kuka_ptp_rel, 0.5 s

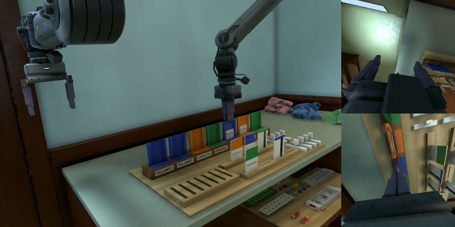R joints 52 44 -96 75 -51 -17 27, 424 -317 127, 0 0 -100, -100 0 0, 8. L joints 16 1 3 83 2 -100 -5, 526 277 259, 0 0 -100, 0 -100 0, 94. Torso joints 693. Base. Camera -225 380 349, 82 -54 -20, -56 -82 -9

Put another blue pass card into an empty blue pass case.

R: PTP_REL {A1 -0.01, A2 2.28, A3 0.50, A4 5.18, A5 -1.13, A6 -2.05, A7 2.20}
R: GRIP(21.6)
L: PTP_REL {A1 -0.08, A2 0.02, A3 0.01, A4 0.08, A5 0.00, A6 -0.03, A7 -0.01}
